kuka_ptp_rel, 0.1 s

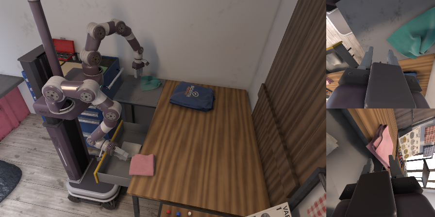R joints -11 93 36 90 20 -108 -65, 385 -197 828, 94 -14 -32, 28 -26 92, 46. L joints 58 25 55 68 0 35 91, 268 521 970, -3 -5 -100, 51 86 -6, 43. Torso joints 845. Base. Camera 721 -936 1865, -12 76 -64, 98 18 3

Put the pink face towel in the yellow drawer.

R: PTP_REL {A1 7.91, A2 1.42, A3 -0.52, A4 -1.64, A5 -10.61, A6 -0.27, A7 -9.00}
R: GRIP(49.2)
L: PTP_REL {A1 0.03, A2 0.04, A3 -0.02, A4 -0.03, A5 0.02, A6 0.02, A7 -0.05}
